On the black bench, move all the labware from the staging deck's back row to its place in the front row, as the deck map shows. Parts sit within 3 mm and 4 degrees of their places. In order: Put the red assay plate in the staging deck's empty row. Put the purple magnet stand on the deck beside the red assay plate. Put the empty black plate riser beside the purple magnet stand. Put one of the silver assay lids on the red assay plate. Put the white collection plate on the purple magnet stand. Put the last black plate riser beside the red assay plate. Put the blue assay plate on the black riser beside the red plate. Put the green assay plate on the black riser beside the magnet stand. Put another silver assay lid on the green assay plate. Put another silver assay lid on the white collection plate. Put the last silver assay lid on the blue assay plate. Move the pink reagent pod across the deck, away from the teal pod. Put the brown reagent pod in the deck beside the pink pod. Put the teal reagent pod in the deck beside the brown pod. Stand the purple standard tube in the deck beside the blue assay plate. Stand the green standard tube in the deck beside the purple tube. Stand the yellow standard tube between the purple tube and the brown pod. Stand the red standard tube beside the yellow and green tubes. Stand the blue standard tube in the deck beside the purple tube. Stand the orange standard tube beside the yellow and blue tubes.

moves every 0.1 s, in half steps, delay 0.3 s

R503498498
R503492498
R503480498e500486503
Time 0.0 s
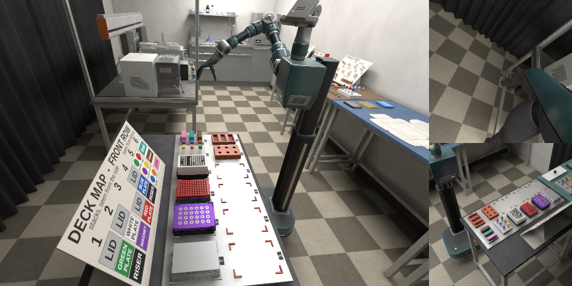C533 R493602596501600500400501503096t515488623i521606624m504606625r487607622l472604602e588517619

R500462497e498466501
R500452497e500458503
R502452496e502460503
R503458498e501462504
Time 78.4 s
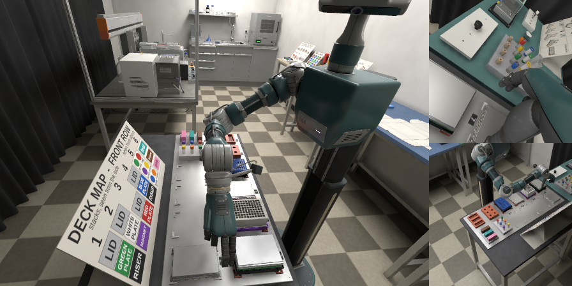C533 R511631325501600500512500401095t515492624i524602625m507602625r490540565l479539558e509598429

R483550498l500500501
R497528500
hold
hold
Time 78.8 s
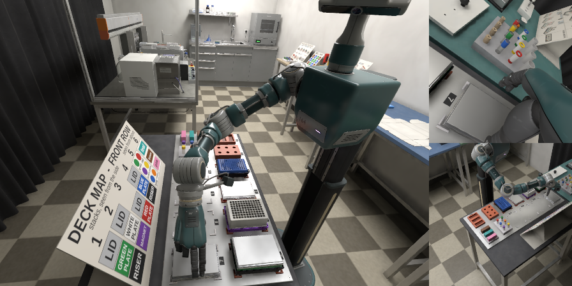C533 R495642323501600500512500401095t515492624i524602625m507602625r490540566l479539559e511599426

hold
R503508500
R503518500503502500500
R503524500
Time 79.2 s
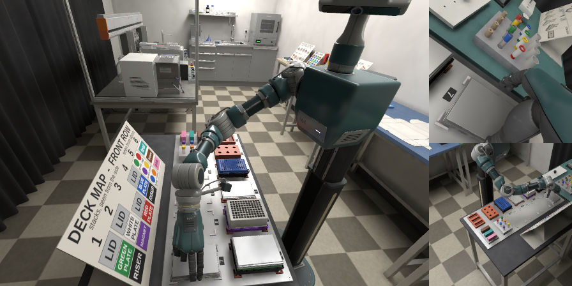C533 R495646323500600499512499401095t515492624i524602625m507602625r490540566l478539560e511601426

R503524498t500503500i500497500m500498500
R503520498t500505500i500494500m500495500
R503514500
R503508500t500504500i500495500m500495500
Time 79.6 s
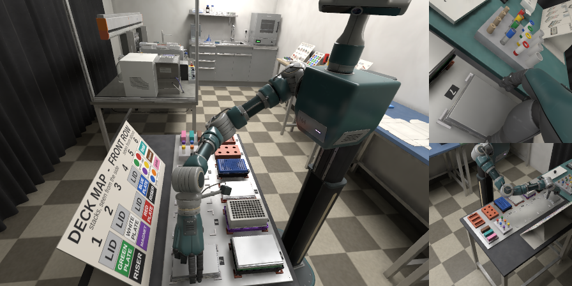C533 R495649323501600501511501401095t515492624i524602625m507602625r490540566l478539560e512602425

Rt500504500i500499500m500495500
R503502500i500498501m500499500
Rt501512501i499494501m500496500r500500498l501500498
Rt501519501i499489501m500492500r500500497
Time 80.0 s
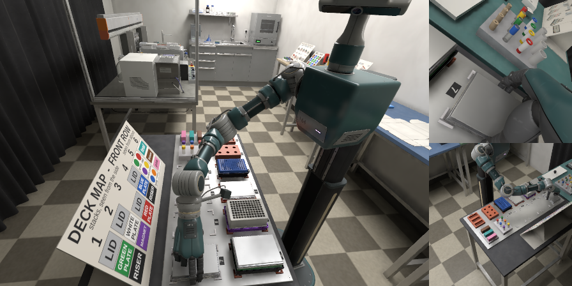C533 R495652323500600501511500401084t515497624i524596625m507597625r490540566l478539560e513603425

R502498499t501521501i499488501m500490500r500500497l501500497
R502488499i499488501m500489500r500500497
R503474500t501519501m499490500r500500497l501500497
R508450504t500518501i500489501m499491500r500500497e483478508
R516432510m500492500r500500497l500500498
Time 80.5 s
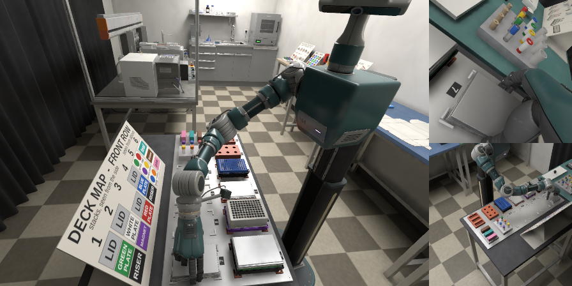C533 R495652323500600501511501401081t515499624i524595625m507596625r490540563l479539558e513603425

R535428528i500490501r500500497l500500498
R557440550
R572458563t501519501r500501498l500501498
R578472566
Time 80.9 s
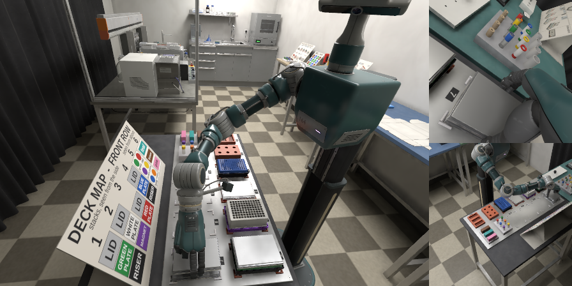C533 R496644324500600501511501401081t515499624i524595625m506595625r490540560l479539554e510600427

R579484568
R579490568t501520501i499489501m499491500r499501499l500501499
R580496569500498497500
R580498569
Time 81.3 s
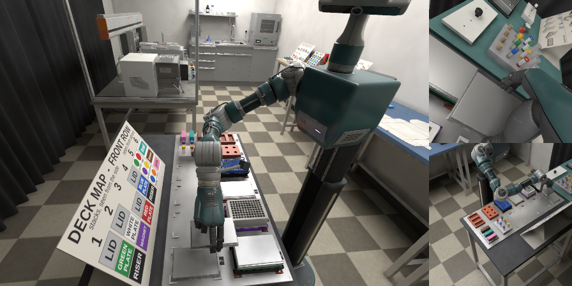C533 R509634336500600500511500401081t514499624i524595625m507596625r490541557l479540552e509601440

R576502565r500502499l500501499
R570508557
R549516540t502521501i499488501m500490500
R530522522
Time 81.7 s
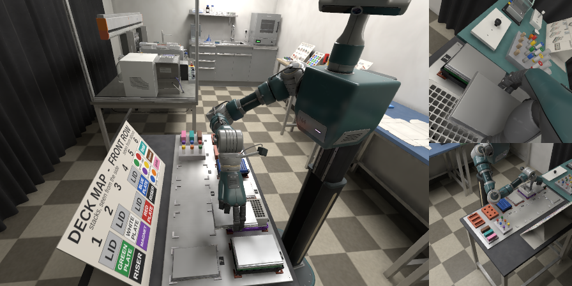C533 R524633351500600500511500401081t514499625i524595625m506596626r490542557l478541551e513604454

R515516509
Rt500522500
R502500499
hold
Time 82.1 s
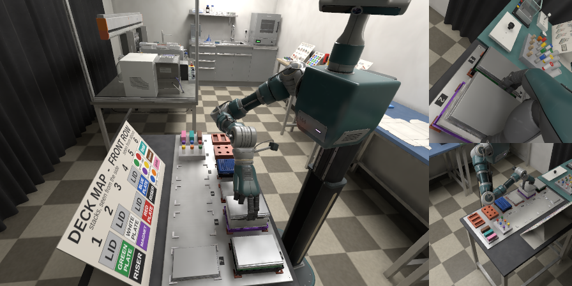C533 R535636360501600500511500401081t515499625i524595625m506595626r490543556l478542550e517607462

Rm500490499
hold
hold
R503502498t500520501i500489501m500491500
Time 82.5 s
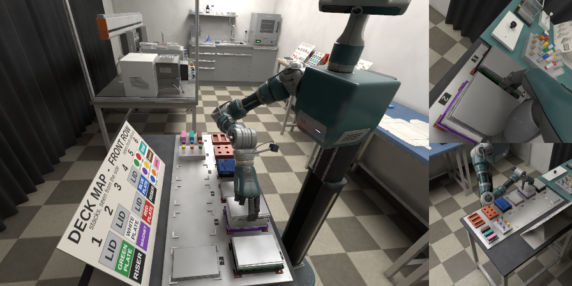C533 R535637360501600500511500401081t515499624i524595625m506595626r490543556l478542550e517607463

R503506498
R503510500
R502510499
R502508499t501521501i499488501m500490500
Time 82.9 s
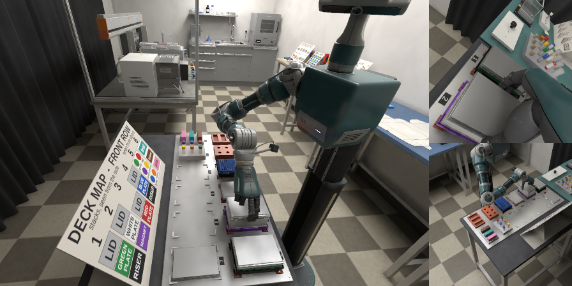C533 R535638360501600500511500401081t515499625i524595625m506595625r490543556l478542550e517607463

R503506498
Rt501522500
hold
hold
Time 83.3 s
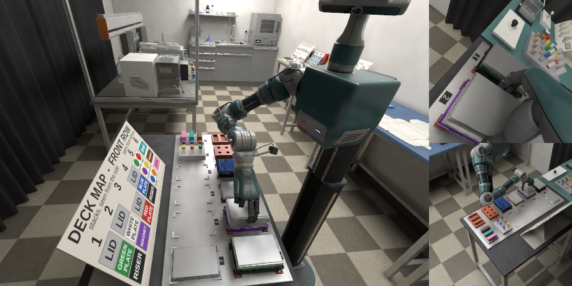C533 R535640360501600500511500401081t514499625i524595626m507595626r490543556l478542550e518608463

Rt501511501i500494501m500495500
R503500500t500500501i500499500m500499500
R503498500t500499500i500501500m500501500
R503494500t500499500i500502500m500502500
R502474499t500499500i500502500m500502500
R500450497t500500501i500500501m500500501
R491426489t500498500i500502500m500502500r500499501l500500501
R479420476r500498504l500498503
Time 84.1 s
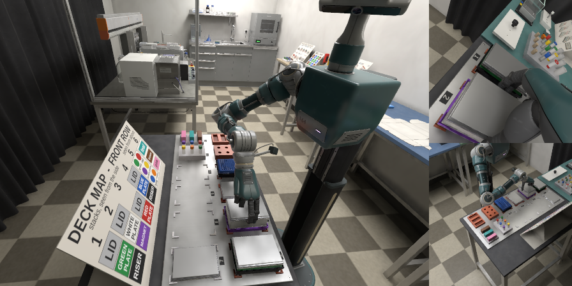C533 R535639360501600500511500401085t514497624i524597625m507597625r490543556l478542550e518608463

R454444452r500499503l501497504
R431478432t501499500r500499506l500499504
R418498422l501500503
R415504422498502501500r500500502
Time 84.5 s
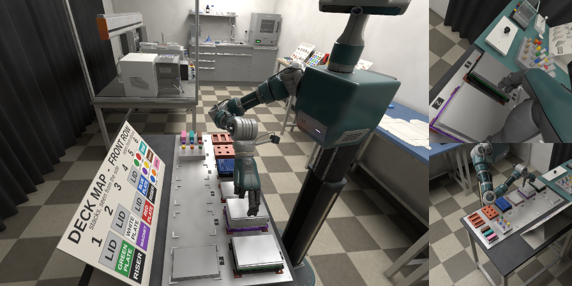C533 R533626359501600500511500401089t514495625i524599626m507599626r490542557l478541552e513603459

R419512423r500500502l500500502
R421520425497500502500r500500502l500500502
R423536428
R428552432r500500502l500500502
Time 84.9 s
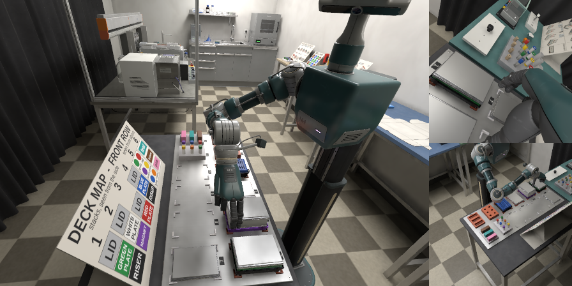C533 R517624344501600500511500401091t515494625i524600625m507600626r490541563l479540556e508599445

R442574446r500499501
R459586461r500499501
R478580479l501499501e515518478
R493562491
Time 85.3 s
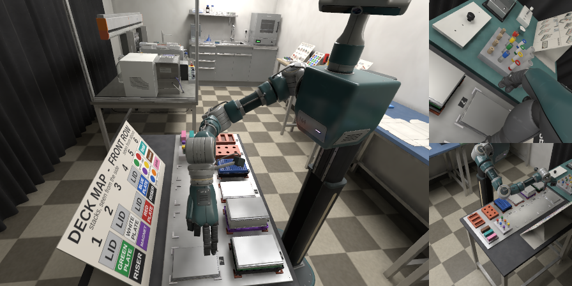C533 R501631329501600500511499401091t515494625i524600625m507600626r490541565l478540558e508597432

R500536500
hold
R503502500
hold
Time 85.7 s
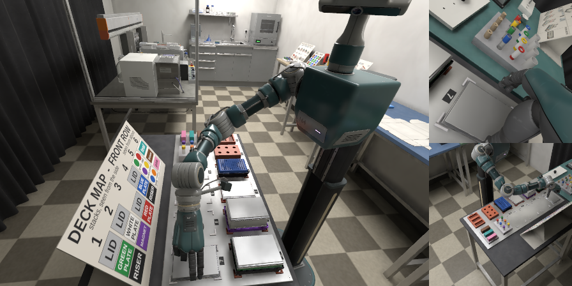C533 R495646323501600499511499401091t515494625i524600625m507600626r490540566l479539560e511600426

hold
R503508500
R503518500
R503526500
R502524499
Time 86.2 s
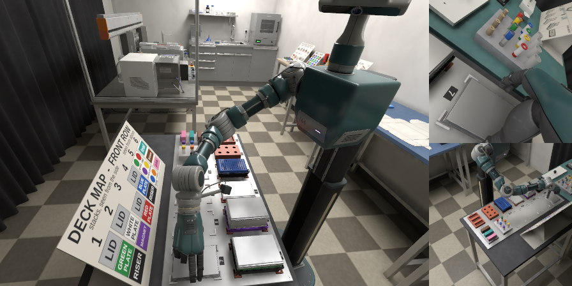C533 R495648323500600499511499401091t515494625i524600625m507600626r490540566l479539560e512601426

R502520499
R503514500
R503508500
hold
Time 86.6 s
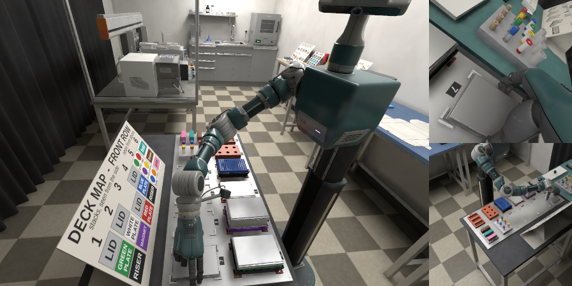C533 R495653323500600499511499401091t515494625i524600625m507600626r490540566l479539560e513603426

R503504500500500500500
Rm499500500
Rt500502500i499497500m499497500
Rt500507500i499492500m500492500
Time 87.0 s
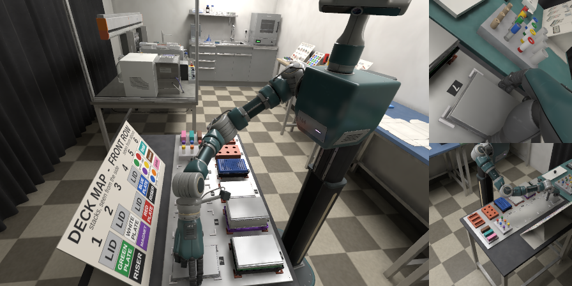C533 R495654323500600498511498401091t515494625i524600625m507600625r490540566l479539560e513604426

R502502499t500511500i500488500m500488500
Rt500512500i500501500m500487500
Rt500507501i500498500m500498500l500500499
Rt501520502i499490501m500493500r500500498l500500498
Rt501532501i499482501m500486500r500500497l501500497
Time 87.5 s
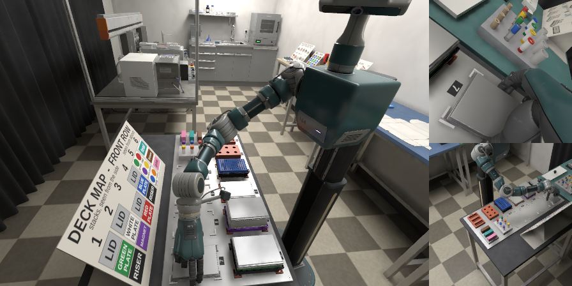C533 R495654323500600498511498401083t515496624i524594625m506595625r490540566l479539560e514604426

Rt502536499i499482501m500483499r500500497
Rt502537498i499481500m499482498r500500497l501501497
R503502500r500500497
R503498500m499483499r500500497l500500498
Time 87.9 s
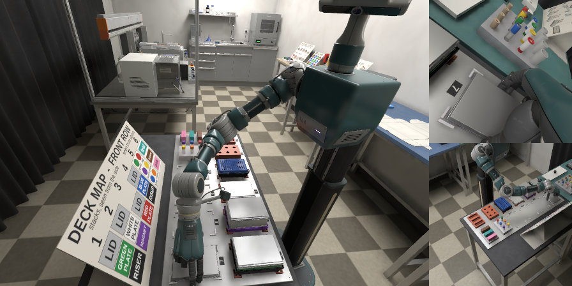C533 R495654323500600499511498401081t515498625i524594625m507594625r490540564l479539558e513604425

R503486500t502536498r500500497l500500498
R504470502
R506444511r500501497l500501498
R510428525
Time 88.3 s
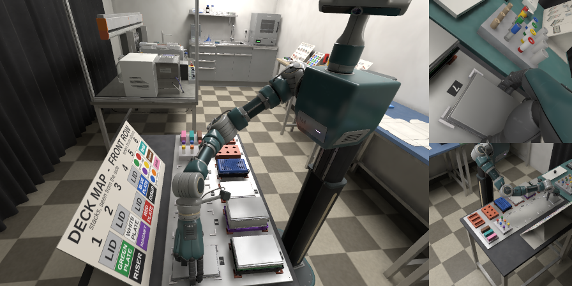C533 R495654323501600499511499401080t515499625i524594625m506594625r490540560l479539555e513604425

R519422554
R529430579r499501499l500501499
R534446598
R537462606
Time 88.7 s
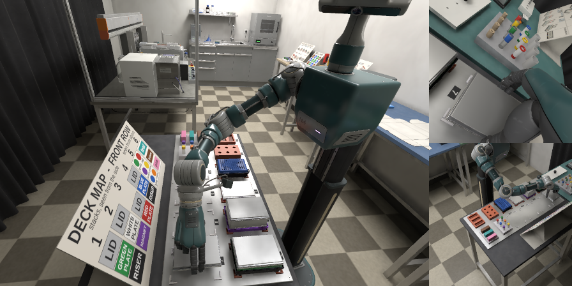C533 R496643327500600499511498401080t515499625i524594625m506594625r490541557l479540552e511601429

R540472609r500502499l500501499e507492609
R541480610
R541486610
R540492609
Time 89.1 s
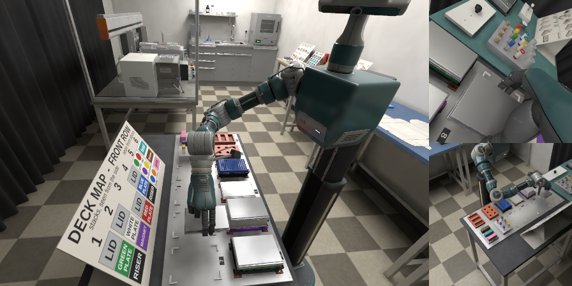C533 R502632347500600498511498401080t515499625i524594625m506594625r490541557l478541551e509600448

R540494609
R539496612
R539498612
R539500612
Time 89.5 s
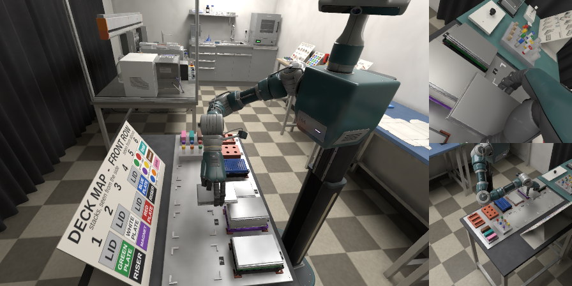C533 R510630370500600498511498401080t515499625i524594625m506594625r490543556l478542551e514598471

R539502612
R539504612
R540512609
R537518606
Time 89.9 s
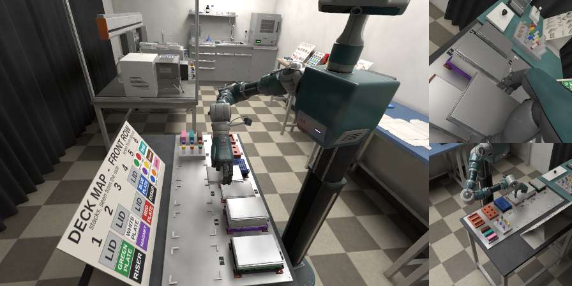C533 R517630393500600498511498401080t515499625i524594625m506594625r490543556l478542551e525591495

R533532594
R528542577
R520546548
R510540523
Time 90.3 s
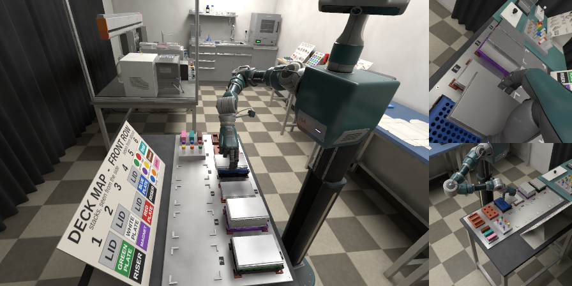C533 R525633416500600498511498401080t515499625i524594625m506594625r490543556l478542551e542575515

R504524505
R502508499
hold
hold
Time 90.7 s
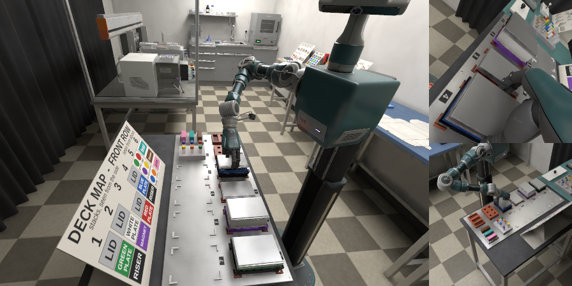C533 R528642425500600498511498401080t515499625i524594625m506594625r490543556l478542551e549565521

Rt500535498i499480500m500483498
hold
R503498498
hold
hold
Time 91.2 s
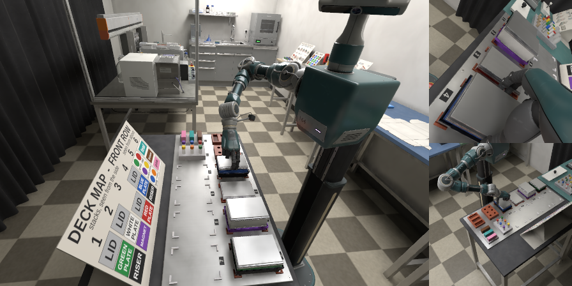C533 R528642425501600499511498401080t514498625i524594625m506594625r490543556l478542551e549566520

R503500495500502500500t503534499i498482501m500484499
R505504493500504500500t503532499i498483501
R505508493t503531500m500485499
R505508496t502530500
R503508498i499484501m500486499
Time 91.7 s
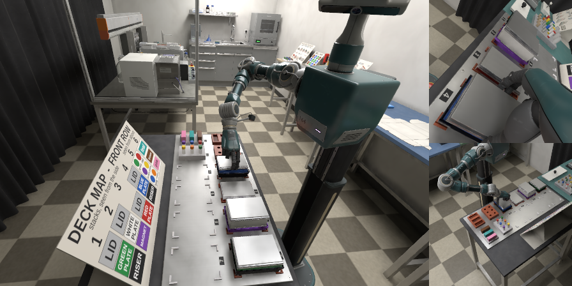C533 R528642425501600499511498401080t514498625i524594625m507594625r490543556l478542551e549566520

R502506499
R502504499t501530500i499485500
Rt501529500
hold
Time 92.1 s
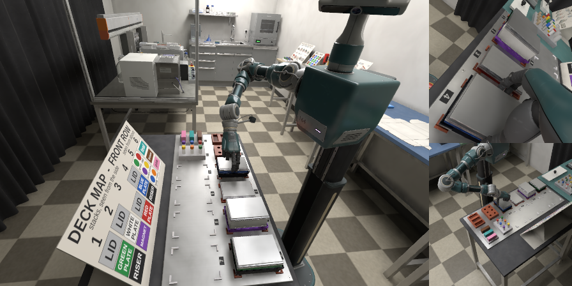C533 R528644424501600499510498400081t515498625i523593626m507594625r490543556l478542551e549567520

hold
Rt500515501i500492501m500493500
Rt499500500i500500501m500499500
Rt500499500i500501500m500501500
Rt500499500i500501500m500501500
Rt500499500i500502500m500502500
Rt500498500i500502500m500503500
R503500498t500495499i500504500m500507500r500499504l500498503
Rt500497500i500505500m500505500l500499503
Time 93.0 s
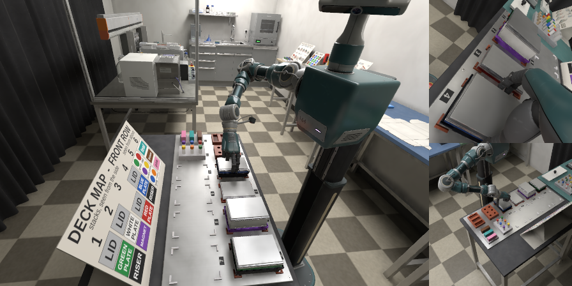C533 R528645424501600498509498400086t515495624i524596626m507596625r490543556l478542551e549567520

Rr500498507l501498506
Rl501500503
R503486498r500501503l500500503
R503462498r500500502l500500502
R498432501t500505500i500496500m499495500r500499503l501499503
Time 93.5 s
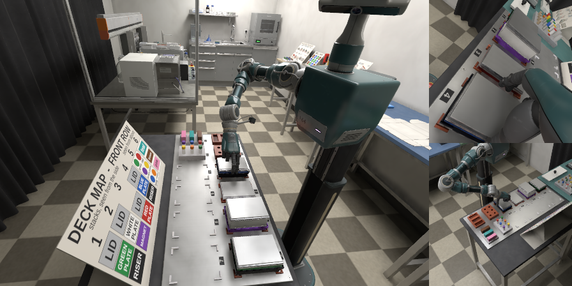C533 R528645424501600499510498400096t515491624i524602625m507602625r490541561l478540554e549567520

R492408509i500492500
R473412527t500505500i500497499m500495500
R447442552t500504500i500497499m500496500
R426472571t500504501i500499500
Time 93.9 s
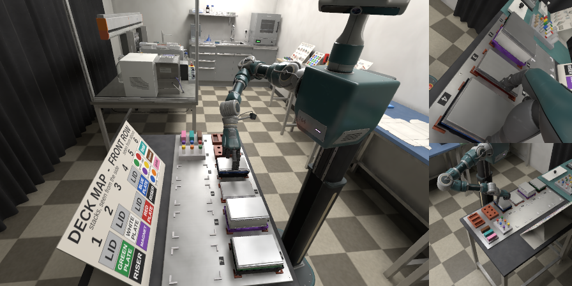C533 R528638425500600499510498400093t515493624i524600626m507601625r490541565l478540558e550563521

R415490580t500510501i500495501m500495500r500500498l500500498
R415498580t500501500i500499500m500499500r500500499l500499500
R415500580503498500500t500498499r500500501l500500501
R418500580r500500501l500500501
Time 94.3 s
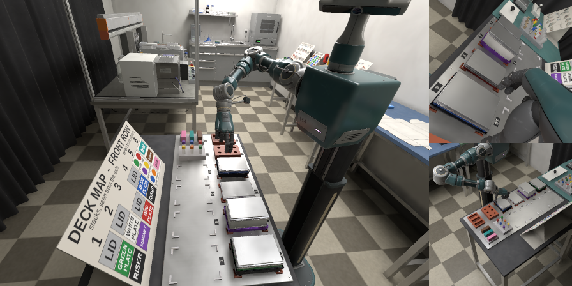C533 R518625434500600499510499400080t515499625i524595625m506595625r490540566l479539559e555552523

R418498580
R418498580
R418500580
R418504580
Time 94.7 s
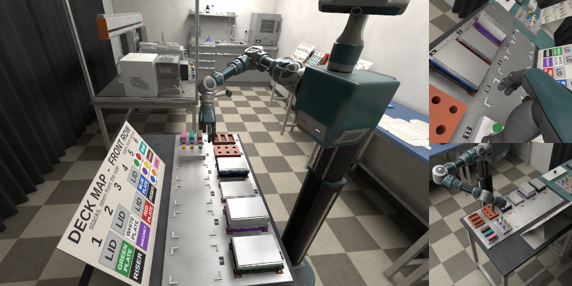C533 R500625451501600499511499401078t515500624i524593625m506593625r490540566l479539560e555552523

R419508579
R423522573e451554473
R432546566503498500500e448552467
R450560550
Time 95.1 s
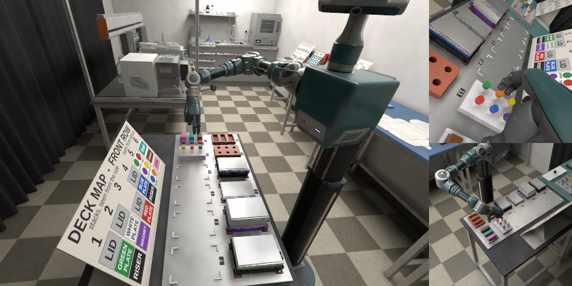C533 R482625468501600499511499401079t515500624i524594625m506594625r490540566l479539560e549560521

R475560527
R495544509
R503522500
hold
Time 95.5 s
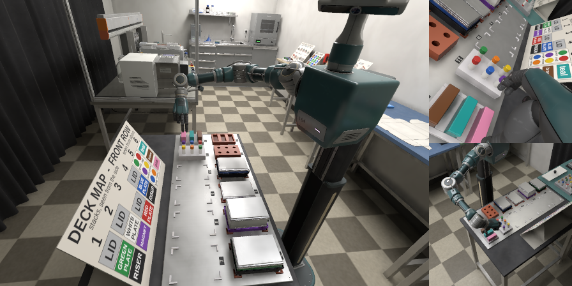C533 R468633482501600499511498401079t515500624i524594625m506594625r490540566l479539560e540570515

hold
R502498499
R502504499
R503512500501500502500
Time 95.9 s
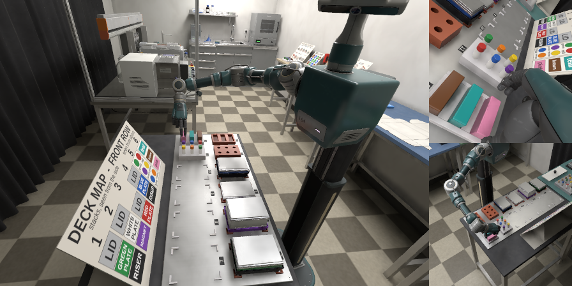C533 R467639483501600499512499401079t515500624i524594625m506594625r490540566l479539560e538573514

R503522500
R503526500
R502526499t500506500i500494500m500495500
R503518500
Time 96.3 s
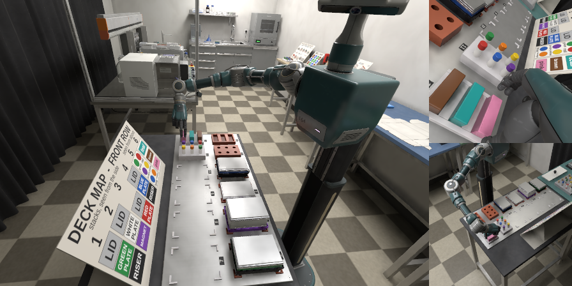C533 R466641483500600500512500401079t515500624i524594625m506594625r490540566l479539560e538573513

R504510499t500506500i500494500m500495500
R503504498t500505500i500499500m500495500
R503502498t500505500i500497500m500498500
Rt501512500i500494500m500496499r500500497l500500498
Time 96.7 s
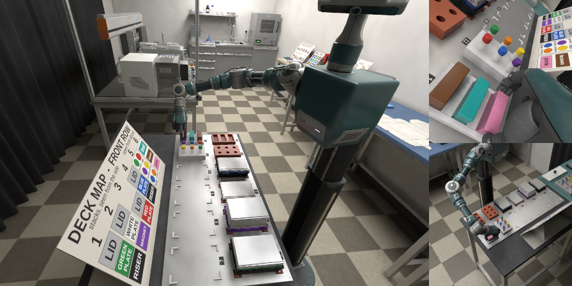C533 R466646484500600500511500401069t515505624i524589625m506589625r490540566l479539560e538575512

Rt501518499i499490500m500493499l501500497
Ri499491500r500500497
R503492498i499490500m500491499r500500497l501501497
R503480498t501515499m500492499r500500497
R502454499t501514500i500491500m500493500r500500497l500500498
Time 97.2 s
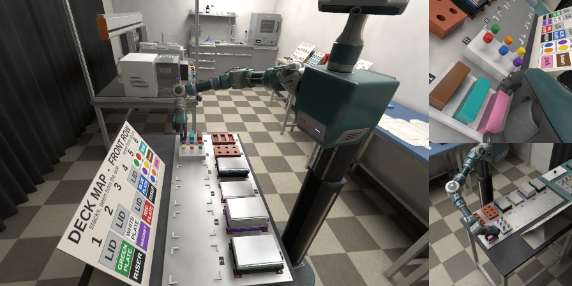C533 R466646483500600500511500401065t515507624i524587625m506588625r490540564l479539558e538576512

R504424499t501513500i500492500r500500497l500500498
R523410500i500493500m500494500l500500498
R555416502r500501498l500501498
R587438508r500501498l500501498
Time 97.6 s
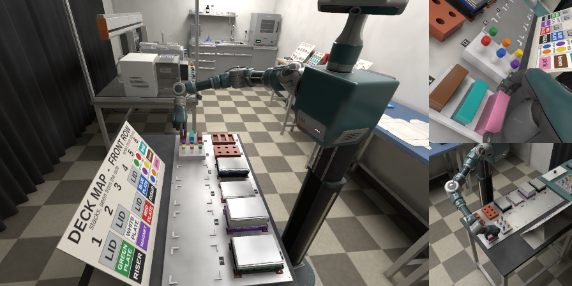C533 R466643483500600500512500401065t515507624i524587625m506587625r490540561l479540555e538574513

R605460511500502500500
R615480511
R617492510t501514499r499501499l500501499e575396515
R617500510e569408504
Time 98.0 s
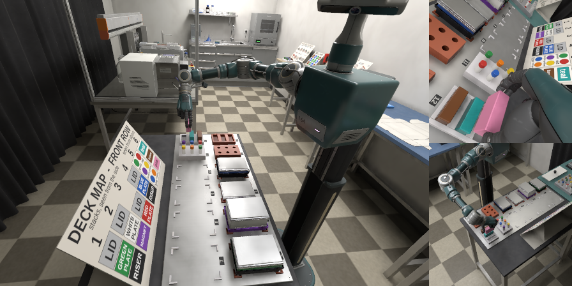C533 R476627484500600501512501401065t515507624i524587625m506587625r490541558l479541552e548561520

R615506511e567422498
R617514513r500502499
R615522511
R607536510t501512500i499493500
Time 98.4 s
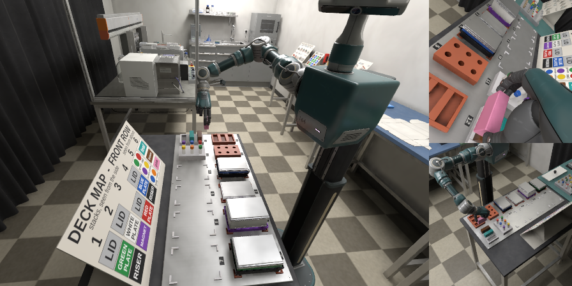C533 R499624487500600501511501401065t515507624i524587625m506587625r490541556l478542551e564539524

R593552508m500495499
R568560505
R538556503502498499500
R514538499
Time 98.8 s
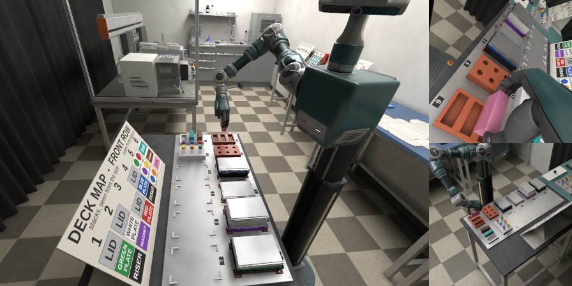C533 R522629489500600500511500401065t515507624i524587625m506587625r490543556l478542551e576527523

R503518498
Rt501514499
hold
Rm500494500
